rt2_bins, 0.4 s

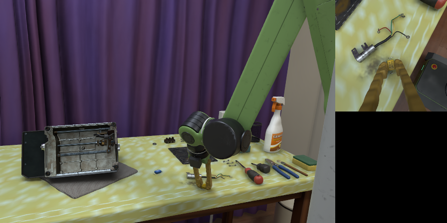R 497 109 19, 32 -36 -88, -76 -65 0, 15. Camera -254 566 461, 90 -37 -22, -37 -93 6

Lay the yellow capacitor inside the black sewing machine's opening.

0 128 129 135 128 128 128 255
